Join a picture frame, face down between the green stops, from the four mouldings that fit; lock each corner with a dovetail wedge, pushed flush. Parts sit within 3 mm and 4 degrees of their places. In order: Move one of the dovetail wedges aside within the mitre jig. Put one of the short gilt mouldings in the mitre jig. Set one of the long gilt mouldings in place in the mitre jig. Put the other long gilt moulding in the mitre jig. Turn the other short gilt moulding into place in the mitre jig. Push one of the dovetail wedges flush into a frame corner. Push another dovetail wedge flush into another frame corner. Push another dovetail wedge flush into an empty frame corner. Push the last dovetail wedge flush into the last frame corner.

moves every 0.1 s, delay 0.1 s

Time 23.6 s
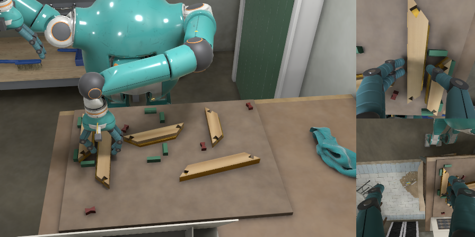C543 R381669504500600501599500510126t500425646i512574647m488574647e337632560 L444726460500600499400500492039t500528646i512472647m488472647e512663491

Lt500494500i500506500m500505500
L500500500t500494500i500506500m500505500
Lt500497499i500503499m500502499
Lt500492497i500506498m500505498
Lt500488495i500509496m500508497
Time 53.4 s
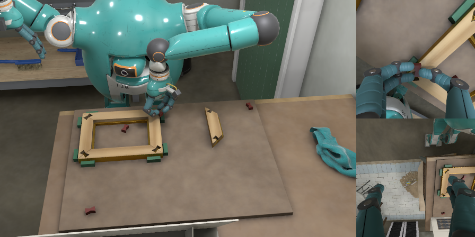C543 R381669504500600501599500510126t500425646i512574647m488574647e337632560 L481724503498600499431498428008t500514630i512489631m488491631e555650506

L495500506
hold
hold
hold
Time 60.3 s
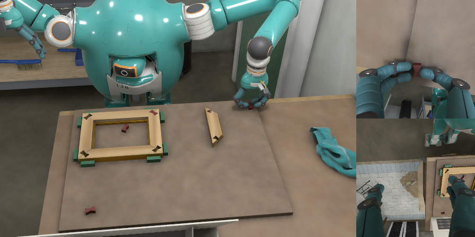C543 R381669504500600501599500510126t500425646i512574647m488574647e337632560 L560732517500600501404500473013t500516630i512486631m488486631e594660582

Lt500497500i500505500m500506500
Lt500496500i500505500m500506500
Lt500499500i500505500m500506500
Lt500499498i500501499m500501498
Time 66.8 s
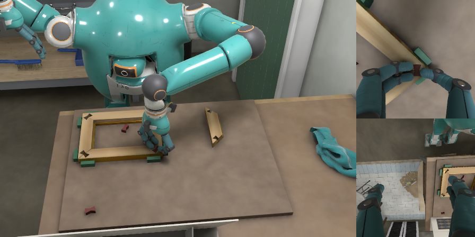C543 R381669504500600501599500510126t500425646i512574647m488574647e337632560 L482728464498600501573502432014t500518630i512486631m488487631e548657499

Lt500498500m500499500
L501498498t500504500i500494500m500494500
L503494496
L506495494500500499500
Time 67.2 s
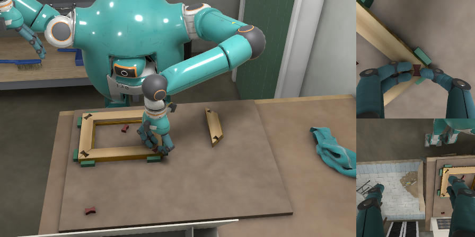C543 R381669504500600501599500510126t500425646i512574647m488574647e337632560 L483727464498600501573502432019t500518630i512483631m488483631e548657500

L508501492i500498500
L507507493499500499500
L504509496
L501507499
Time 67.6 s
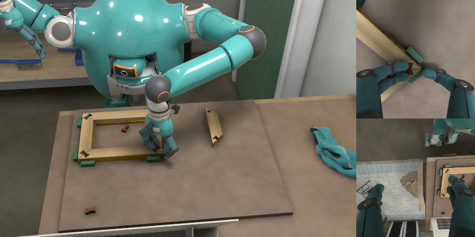C543 R381669504500600501599500510126t500425646i512574647m488574647e337632560 L485728461500600501573501432025t500521630i512480631m488479631e549658500

L500504500500500499500
L500504500
Lm500499501
Li500499501
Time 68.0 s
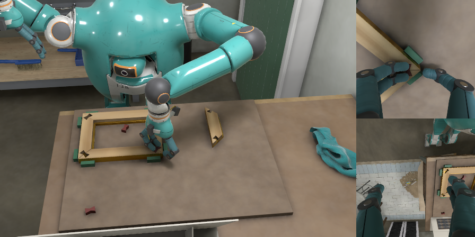C543 R381669504500600501599500510126t500425646i512574647m488574647e337632560 L485729461500600500573500432024t500522630i512480630m488480630e549658499

L501498500
L501490499
L507485491
L519484479
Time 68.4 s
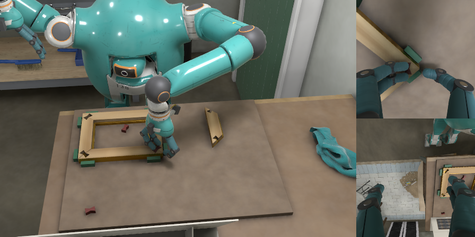C543 R381670504500600501599500510126t500425646i512574647m488574647e337632560 L486726460500600501573500432025t500522630i512480631m488479631e549657500

L529491469
L534499464
L537503461
L537503460
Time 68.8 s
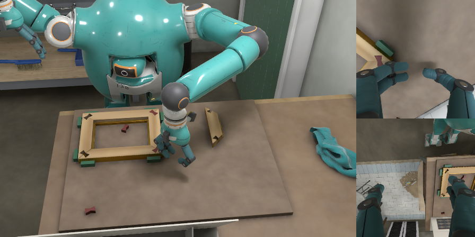C543 R381669504500600501599500510126t500425646i512574647m488574647e337632560 L501723444500600501574500432025t500522630i512480631m488479631e551659500

L536503461
L535503463499499500500
L529503469
L520502478
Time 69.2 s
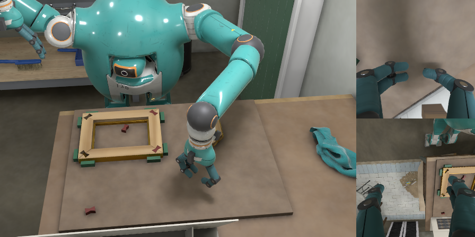C543 R381669504500600501599500510126t500425646i512574647m488574647e337632560 L515725429500600501574501433025t500522630i512480631m488479631e547664497

L510500488
L504499496
hold
L500500500
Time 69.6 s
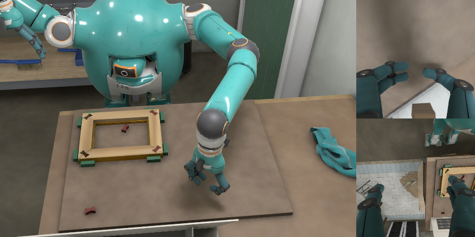C543 R381669504500600501599500510126t500425646i512574647m488574647e337632560 L518725426500600500574500433025t500522630i512480631m488479631e545665496

hold
B500501496
B500503486
B501506471
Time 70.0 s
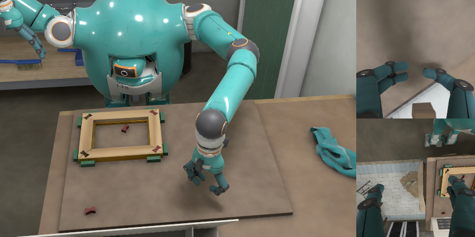C543 R380670505500600501600500508126t500425646i512574647m488574647e337632562 L516725425500600500573500432025t500522630i512480631m488479631e544665494

B502509457
B502511446
B503513437
B503514430
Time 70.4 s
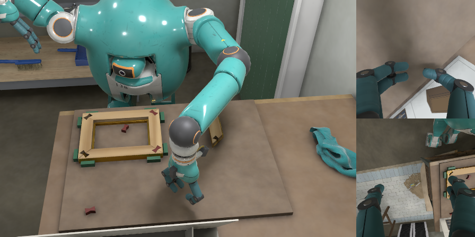C543 R373669517500600501600500493126t500425646i512574647m488574647e340632580 L495725417500600500562500421025t500522630i512480631m488479631e533665481

B503515427
B503515427
B503514430
B503513435
